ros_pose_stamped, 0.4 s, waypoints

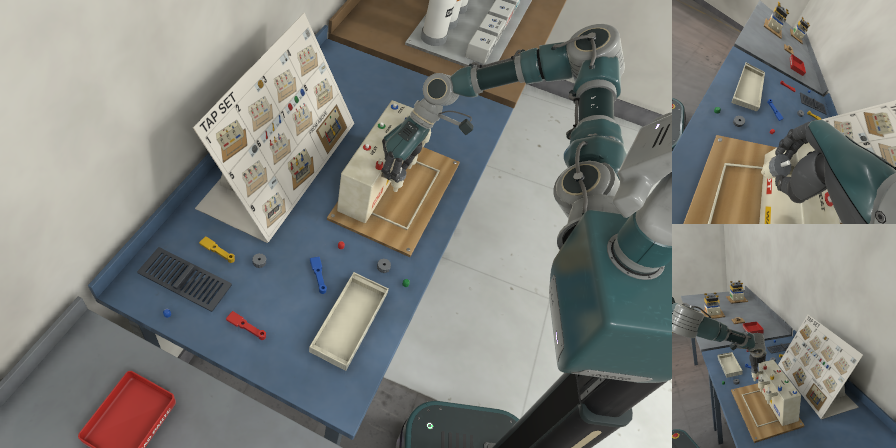R 349 -462 979, -1 0 -100, 68 73 -1, 23, tips 8 28 123, 25 64 125, 7 67 125, -10 40 58, -21 40 52. Base. Camera 468 510 2042, 1 -60 -80, -99 -11 7
pose: {position: {x: 0.3490, y: -0.4623, z: 0.9787}, orientation: {x: -0.366, y: -0.931, z: 0.002, w: 0.003}}
gripper: {position: 0.0229}
thumb: {thumb_x: 0.0076, thumb_y: 0.0277, thumb_z: 0.1234}
index: {index_x: 0.0245, index_y: 0.0643, index_z: 0.1245}
middle: {middle_x: 0.0065, middle_y: 0.0669, middle_z: 0.1251}
ring: {ring_x: -0.0097, ring_y: 0.0402, ring_z: 0.0578}
little: {little_x: -0.0213, little_y: 0.0403, little_z: 0.0523}
base: {forward: 0.0000, left: 0.0000, turn_left: 0.000}

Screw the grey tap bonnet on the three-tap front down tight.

pose: {position: {x: 0.3492, y: -0.4629, z: 0.9775}, orientation: {x: -0.497, y: -0.867, z: -0.002, w: 0.000}}
gripper: {position: 0.0070}
thumb: {thumb_x: 0.0238, thumb_y: 0.0678, thumb_z: 0.1045}
index: {index_x: 0.0208, index_y: 0.0475, index_z: 0.1185}
middle: {middle_x: 0.0051, middle_y: 0.0458, middle_z: 0.1159}
ring: {ring_x: -0.0105, ring_y: 0.0414, ring_z: 0.0565}
little: {little_x: -0.0214, little_y: 0.0413, little_z: 0.0513}
base: {forward: 0.0001, left: 0.0000, turn_left: 0.000}
